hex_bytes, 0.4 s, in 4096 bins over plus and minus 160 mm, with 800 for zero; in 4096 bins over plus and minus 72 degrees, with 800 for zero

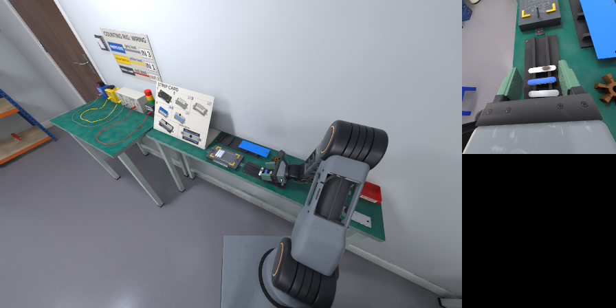R 177 630 453, -81 45 38, 43 0 90, 64. Base. Camera 667, 0 74 67, 100 0 0

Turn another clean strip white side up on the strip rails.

7DE80A81680C7F4804719800800800
